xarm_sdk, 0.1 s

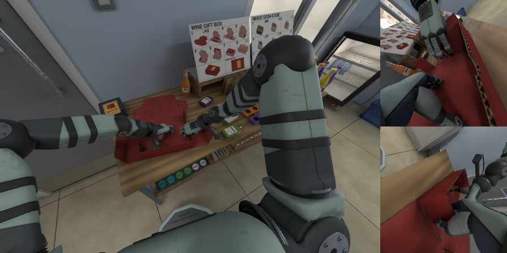R 480 -124 834, 35 -1 -94, 4 100 0, 3, tips 17 40 102, 19 49 103, 3 62 105, -11 62 102. L 505 -1 812, 3 -1 -100, -54 84 -2, 81, tips 14 10 102, 18 -89 104, 3 -92 105, -10 -90 102. Base. Camera 121 -20 1368, 59 -17 -78, -28 -96 0
right.set_servo_cartesian([479.9, -124.2, 833.5, 179.8, 20.4, 177.6])
right.set_gripper_position(27)
right.move_thumb(17.2, 40.3, 102.3)
right.move_index(19.4, 49.3, 103.1)
right.move_middle(3.2, 61.6, 105.2)
right.move_ring(-10.6, 62.4, 102.2)
left.set_servo_cartesian([504.5, -0.6, 812.4, -178.7, 1.1, -147.1])
left.set_gripper_position(850)
left.move_thumb(13.9, 9.9, 102.3)
left.move_index(17.8, -88.9, 104.3)
left.move_middle(3.0, -92.5, 104.6)
left.move_ring(-10.3, -89.8, 102.0)
base.move(0.0, 0.0, 0.0)

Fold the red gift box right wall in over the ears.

right.set_servo_cartesian([480.9, -124.9, 826.3, 180.0, 20.4, 177.6])
right.set_gripper_position(0)
right.move_thumb(20.9, 63.9, 87.7)
right.move_index(16.2, 29.5, 92.7)
right.move_middle(3.2, 62.0, 105.1)
right.move_ring(-10.6, 62.2, 102.2)
left.set_servo_cartesian([500.3, 1.8, 795.0, -180.4, 0.4, -147.6])
left.set_gripper_position(768)
left.move_thumb(14.7, 6.5, 102.9)
left.move_index(17.7, -89.0, 104.6)
left.move_middle(4.9, -88.0, 106.6)
left.move_ring(-10.4, -89.4, 102.5)
